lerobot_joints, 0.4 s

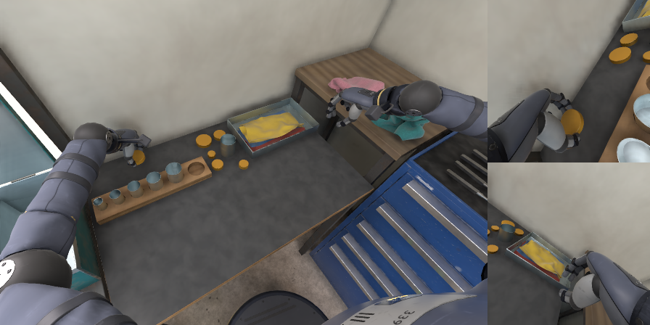R joints 75 67 -73 119 52 -59 48, 559 -252 214, 21 4 -98, 96 19 21, 23, tips 15 28 125, 24 66 126, 6 65 125, -10 40 66, -21 39 60. L joints 68 44 -74 59 77 -46 -2, 704 344 60, 0 0 -100, -96 27 0, 44, tips 14 -17 124, 24 -76 125, 6 -76 125, -10 -42 56, -22 -41 51. Torso joints 686. Base. Camera 170 213 665, 55 -26 -80, -33 -94 8
{"right_j1.pos": 74.6, "right_j2.pos": 67.2, "right_j3.pos": -72.7, "right_j4.pos": 119.2, "right_j5.pos": 52.0, "right_j6.pos": -58.9, "right_j7.pos": 47.9, "right_grip.pos": 23, "right_thumb_x.pos": 15.0, "right_thumb_y.pos": 27.9, "right_thumb_z.pos": 124.5, "right_index_x.pos": 24.0, "right_index_y.pos": 65.8, "right_index_z.pos": 125.8, "right_middle_x.pos": 6.2, "right_middle_y.pos": 65.0, "right_middle_z.pos": 125.1, "right_ring_x.pos": -10.2, "right_ring_y.pos": 40.3, "right_ring_z.pos": 66.0, "right_little_x.pos": -21.1, "right_little_y.pos": 38.7, "right_little_z.pos": 59.8, "left_j1.pos": 68.1, "left_j2.pos": 44.0, "left_j3.pos": -73.5, "left_j4.pos": 59.3, "left_j5.pos": 77.5, "left_j6.pos": -45.8, "left_j7.pos": -2.5, "left_grip.pos": 46, "left_thumb_x.pos": 14.4, "left_thumb_y.pos": -16.6, "left_thumb_z.pos": 124.3, "left_index_x.pos": 23.7, "left_index_y.pos": -75.7, "left_index_z.pos": 125.3, "left_middle_x.pos": 6.2, "left_middle_y.pos": -76.4, "left_middle_z.pos": 125.1, "left_ring_x.pos": -10.3, "left_ring_y.pos": -42.0, "left_ring_z.pos": 56.4, "left_little_x.pos": -21.9, "left_little_y.pos": -41.5, "left_little_z.pos": 51.0, "t1.pos": 686.5, "forward.pos": 0.0, "left.pos": 0.0, "turn_left.pos": 0.0}

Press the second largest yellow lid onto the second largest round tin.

{"right_j1.pos": 74.6, "right_j2.pos": 67.2, "right_j3.pos": -72.7, "right_j4.pos": 119.2, "right_j5.pos": 52.0, "right_j6.pos": -58.9, "right_j7.pos": 48.0, "right_grip.pos": 24, "right_thumb_x.pos": 14.6, "right_thumb_y.pos": 27.4, "right_thumb_z.pos": 124.2, "right_index_x.pos": 24.0, "right_index_y.pos": 65.8, "right_index_z.pos": 125.8, "right_middle_x.pos": 6.3, "right_middle_y.pos": 64.9, "right_middle_z.pos": 125.1, "right_ring_x.pos": -10.3, "right_ring_y.pos": 40.4, "right_ring_z.pos": 65.9, "right_little_x.pos": -20.8, "right_little_y.pos": 38.6, "right_little_z.pos": 59.8, "left_j1.pos": 70.3, "left_j2.pos": 47.2, "left_j3.pos": -75.1, "left_j4.pos": 73.0, "left_j5.pos": 67.1, "left_j6.pos": -50.2, "left_j7.pos": 16.5, "left_grip.pos": 31, "left_thumb_x.pos": 15.4, "left_thumb_y.pos": -37.6, "left_thumb_z.pos": 120.3, "left_index_x.pos": 22.5, "left_index_y.pos": -65.2, "left_index_z.pos": 123.5, "left_middle_x.pos": 6.0, "left_middle_y.pos": -65.5, "left_middle_z.pos": 122.2, "left_ring_x.pos": -10.2, "left_ring_y.pos": -42.6, "left_ring_z.pos": 55.7, "left_little_x.pos": -21.5, "left_little_y.pos": -41.7, "left_little_z.pos": 50.6, "t1.pos": 686.5, "forward.pos": 0.0, "left.pos": 0.0, "turn_left.pos": 0.0}
